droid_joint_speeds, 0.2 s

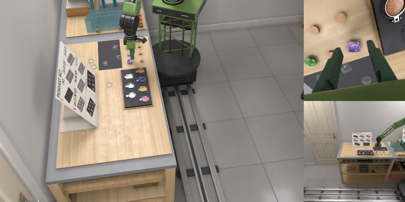R joints 0 36 107 0 37 68, 821 6 71, 1 0 -100, 93 38 1, 48. Torso joints 603. Base. Camera 2161 704 1359, -61 -26 -75, -37 93 -3

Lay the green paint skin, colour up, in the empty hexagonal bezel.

[0.21, -0.18, 0.47, -0.04, -0.27, -0.02, 0.53, 0.000, 0.000, 0.000, 0.00]
